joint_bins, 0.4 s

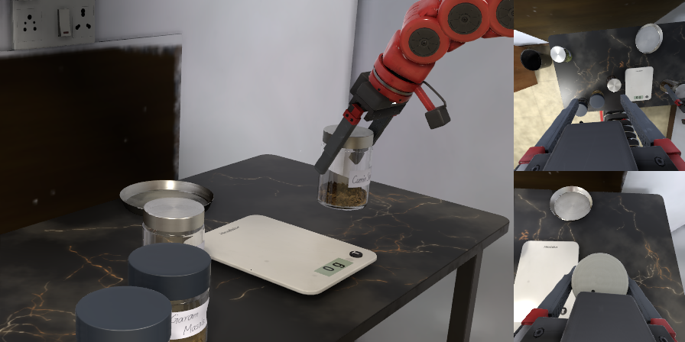R joints -14 2 29 26 45 -26 32, 604 -218 859, 49 -4 -87, -8 -100 0, 75. L joints 33 35 -21 3 11 -37 13, 696 172 1147, 0 0 -100, 0 -100 0, 80. Torso joints 783. Camera 39 737 1180, 57 -76 -30, -79 -61 6

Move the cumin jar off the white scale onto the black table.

157 128 129 122 145 134 88 179 128 128 128 128 128 128 128 255 128
